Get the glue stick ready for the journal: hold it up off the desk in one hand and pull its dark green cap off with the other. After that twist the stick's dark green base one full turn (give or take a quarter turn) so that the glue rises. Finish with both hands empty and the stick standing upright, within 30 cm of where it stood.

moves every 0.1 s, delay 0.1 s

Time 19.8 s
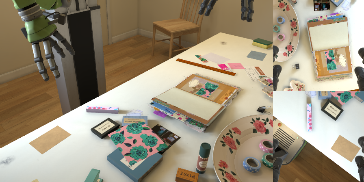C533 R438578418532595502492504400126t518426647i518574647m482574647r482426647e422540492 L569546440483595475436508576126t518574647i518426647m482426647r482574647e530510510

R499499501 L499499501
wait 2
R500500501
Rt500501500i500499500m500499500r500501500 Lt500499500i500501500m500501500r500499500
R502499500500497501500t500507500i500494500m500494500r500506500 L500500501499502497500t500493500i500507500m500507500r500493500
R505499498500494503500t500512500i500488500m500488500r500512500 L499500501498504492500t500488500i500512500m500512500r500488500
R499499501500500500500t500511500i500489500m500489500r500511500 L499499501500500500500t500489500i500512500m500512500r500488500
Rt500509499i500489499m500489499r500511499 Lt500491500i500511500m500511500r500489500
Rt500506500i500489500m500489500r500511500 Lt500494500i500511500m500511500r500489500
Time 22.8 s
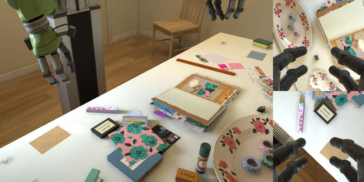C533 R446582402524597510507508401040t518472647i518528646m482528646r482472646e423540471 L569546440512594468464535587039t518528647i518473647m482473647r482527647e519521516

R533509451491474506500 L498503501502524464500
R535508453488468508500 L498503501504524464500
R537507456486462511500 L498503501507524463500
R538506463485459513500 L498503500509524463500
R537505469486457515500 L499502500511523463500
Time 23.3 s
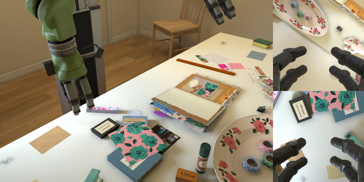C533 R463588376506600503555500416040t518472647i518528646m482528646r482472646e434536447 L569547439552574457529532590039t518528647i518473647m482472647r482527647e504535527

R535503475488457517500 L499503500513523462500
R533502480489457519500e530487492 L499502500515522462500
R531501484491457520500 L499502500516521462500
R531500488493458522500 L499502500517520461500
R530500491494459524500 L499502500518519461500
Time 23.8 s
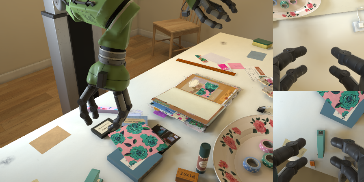C533 R480590362481596479596514477040t518472647i518528646m482528646r482472646e450529440 L569548437572543445567476570039t518528647i518473647m482472647r482528647e496543540

R529500494495459525500 L500501500519518461500
R528500496496460526500 L500501500520517460500
R528499499497461527500 L500501500520517460500
R528497501497462529500 L500500500520516460500
R526497502498463530500 L500498500519515459500
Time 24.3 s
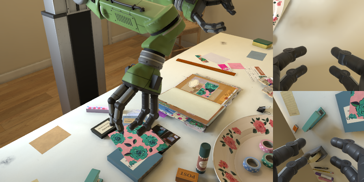C533 R495590357464580452572556540040t518472647i518528646m482528646r482472646e464525441 L569548436571512431544415529039t518528647i518473647m482472647r482528647e492547550

R526497504498464530500 L499498499519515458500
R526497506498464530500 L499497499518515459500
R525496508498465531500 L500495499517516459500
R524495509497465532500 L500495499517516459500
R524495510496465531500 L499495498516517459500
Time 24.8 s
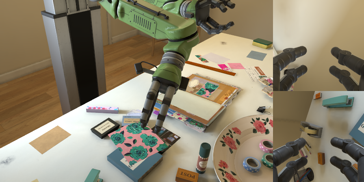C533 R509588358466558426496578563040t518472647i518528646m482528646r482472646e472524448 L569546435551492414475403494039t518528647i518472647m482472647r482528647e492544552

R524496511496466531500 L499494498515518460500
R524494512495466531500 L499494498514519462500
R524493513495466531500 L500492497513521463500
R522493515495466530500 L499490497513523465500
R523492515494465528500 L499490497513524467500
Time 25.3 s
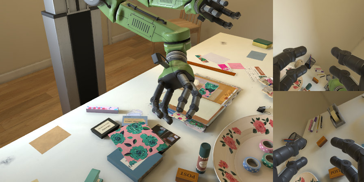C533 R523585363491539408424556532040t518472647i518528646m482528646r482472646e467530457 L568544433513493401415448492039t518528647i518472647m482472647r482528647e501543546

R522492516494465527500 L499490497514526470500
R521491516494465525500 L499489497514526474500
R519492515494468522500 L499488497514525479500
R516493513495473518500e486487503 L498490497513522484500e525484484
R511494510497480512500 L498492498511515489500
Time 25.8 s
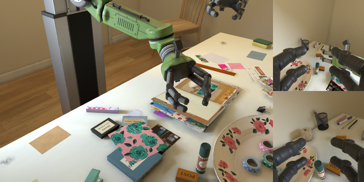C533 R536581372530535411405513472040t518472647i518528646m482528646r482472646e455532464 L567540432472520406404494527039t518528647i518472647m482472647r482528647e521533534

R506496507499487507500 L498495498507510494500
R502498503500494503500 L498497499504505497500
R500498501
hold
R499499501
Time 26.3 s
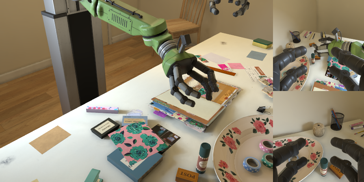C533 R540579375544537418412500453040t518472647i518528646m482528646r482472646e452527465 L566538431461534414409500542039t518528647i518472647m482472647r482528647e528529529

hold
hold
L498499501
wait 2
R498499501
hold
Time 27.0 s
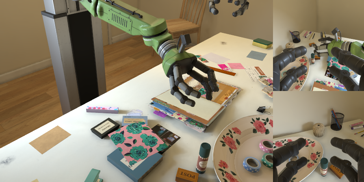C533 R540579375544537418412500453040t518472647i518528646m482528646r482472646e452527465 L566538431461534414409500542039t518528647i518472647m482472647r482528647e528529529

hold
R499501500 L499501500
R499506500e501508499 L499507500
R499513501e501516499 L499514501
R499520501e501520499 L499521501e500510500
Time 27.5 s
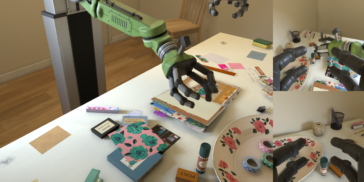C533 R540581375544537418412500453040t518472647i518528646m482528646r482472646e452528465 L566540431461534414409500542039t518528647i518472647m482472647r482528647e528530529

R500515501e502514499 L499514501e500503500
R499507500e501506499 L498506500e501501499
R499502501e501503499 L498502501e502503499
R498503501e501504499 L499503501e502503499
R499503501e501504499 L499503501e502503499
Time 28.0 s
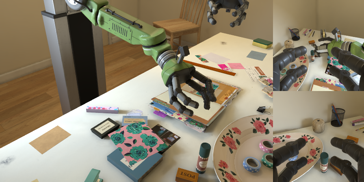C533 R540587375544537418412500453040t518472647i518528646m482528646r482472646e452535465 L566546431461534415409500542039t518528647i518472647m482472647r482528647e527533529

R499503500e501503499 L499502500e502503498
R499504500e501504499 L499503500e502503498
R499504500e501504499 L499504501e502503499
R499503501e501503499 L499503501e502503499
R499502501e501503499 L499502501e502503499
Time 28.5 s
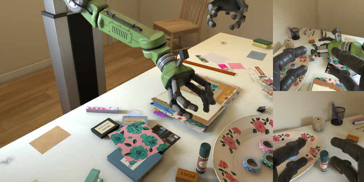C533 R540589375544537418412500453040t518472647i518528646m482528646r482472646e452537465 L566548431461534414409500542039t518528647i518472647m482472647r482528647e528535529

R499502501e501503500 L499502501e502503498
R499502501e501503499 L499503501e502503499
R499502500e501503499 L499503500e502503499
R499503500e501504499 L499503500e502503498
R499504500e501505499 L498504501e502503499
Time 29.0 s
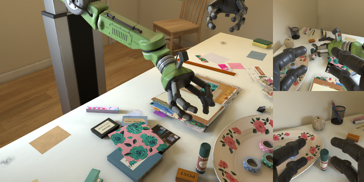C533 R540591375544537418412500453040t518472647i518528646m482528646r482472646e452538465 L566550431461534414409500542039t518528647i518472647m482472647r482528647e528537529

R499504501e501504499 L499503501e502503499
R499503501e501503499 L499503501e502503499
R499502501e501503499 L499502501e502503499
R499502501e501504499 L498503501e502503499
R499503500e501504499 L499503500e502503498
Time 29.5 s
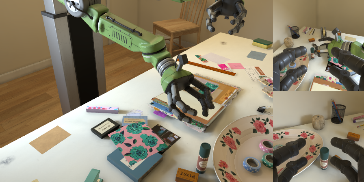C533 R540593375544537418412500453040t518472647i518528646m482528646r482472646e452540465 L566552431461534414409500542039t518528647i518472647m482472647r482528647e528539529

R499503500e501504499 L499503500e502503498
R499503500e501503499 L499503500e502503499
R499502501e501503499 L499503501e502503499
R499502501e501503499 L499502501e502503499
R499503501e501503499 L499502501e502503499
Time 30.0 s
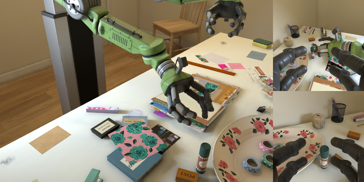C533 R540595375544537418412500453040t518472647i518528646m482528646r482472646e452542465 L566554431461534414409500542039t518528647i518472647m482472647r482528647e528541529

R499503501e501503499 L498503501e502503499
R500503500e501503499 L499503501e502503499
R500502500e501504499 L499503500e502503499
R499503500e501504500 L499503500e502503498
R499503501e500503500 L499503501e502503499
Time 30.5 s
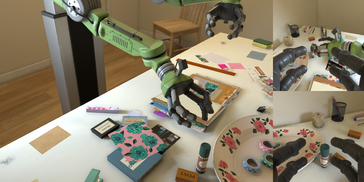C533 R540597375544537418412500453040t518472647i518528646m482528646r482472646e452544465 L566556431461534414409500542039t518528647i518472647m482472647r482528647e528543529

R499503501e501503500 L499502501e502503499
R499502501e501503500 L499502501e502503499
R499502501e501503499 L498503500e502503499
R499503500e501503499 L499503500e502502499
R499503500e501503499 L499503501e502502499
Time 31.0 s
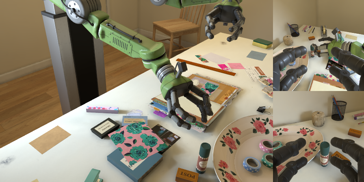C533 R540599375544537418412500453040t518472647i518528646m482528646r482472646e452546465 L566557431461534414409500542039t518528647i518472647m482472647r482528647e528545529

R499503500e501503499 L499502501e502503499
R499502501e501504500 L499503501e502503499
R499502501e500504500 L499503501e502503499
R499503501e501503499 L499502501e502503499
R499503500e501503499 L498502500e502503499
